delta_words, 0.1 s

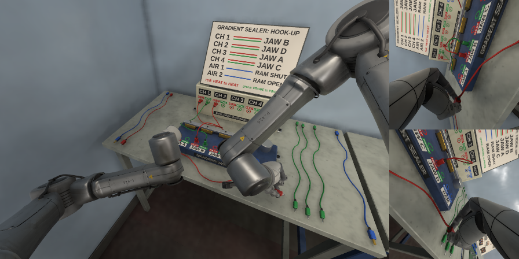R 271 502 265, 54 81 -24, 42 -2 91, 1, tips 16 37 134, 18 61 135, 7 48 73, -10 44 64. L -126 491 464, -54 76 37, -51 6 -86, 1, tips 16 -37 134, 17 -61 135, 7 -48 74, -11 -44 66. Base. Head 0 41. Camera 584, 0 66 75, 100 0 0

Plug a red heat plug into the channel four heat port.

R left 28 up 32 near 3 tipaway 3 cw 4 tipleft 4 close 1t503527488i504473487m500500498r500501498 L right 8 up 43 tipaway 4 cw 5 tipright 1 close 1t502480493i504520492m500500497r500499497
